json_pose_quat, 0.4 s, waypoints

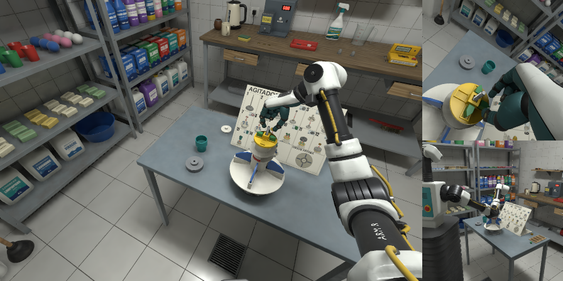R 528 -387 290, -3 7 -100, 73 69 2, 10, tips 15 29 124, 15 65 125, 6 43 74, -10 40 66, -21 39 60. Base. Head -18 42. Camera 89 -31 733, 68 -23 -70, -31 -95 1
{"arm": {"position": [0.528, -0.387, 0.290], "rotation": [0.029, -0.394, -0.918, -0.025], "gripper": 0.010, "thumb": [0.015, 0.029, 0.124], "index": [0.015, 0.065, 0.125], "middle": [0.006, 0.043, 0.074], "ring": [-0.010, 0.040, 0.066], "little": [-0.021, 0.039, 0.060]}, "base": [0.000, 0.000, 0.000], "head": [-0.313, 0.734]}

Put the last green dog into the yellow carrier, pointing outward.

{"arm": {"position": [0.508, -0.464, 0.288], "rotation": [0.032, -0.537, -0.841, 0.062], "gripper": 0.011, "middle": [0.006, 0.044, 0.073]}}
